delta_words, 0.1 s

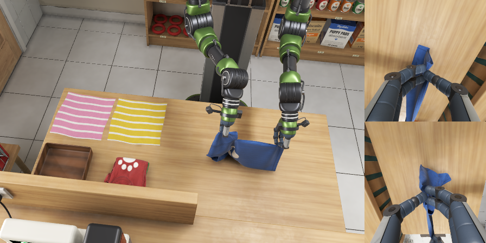R 204 1095 690, 0 100 -6, 12 6 99, 0, tips 0 -4 141, 12 8 145, -12 7 144. L 434 1145 673, 1 100 -5, 12 -5 -99, 0, tips 0 5 141, 12 -7 144, -12 -6 144. Base. Camera 1356, 3 83 56, 100 -4 0

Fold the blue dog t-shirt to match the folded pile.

R down 1 near 1 tipaway 0t500511494i500488495m500490495 L down 1 near 1 tipaway 0t500488494i500511495m500511495 B500500500
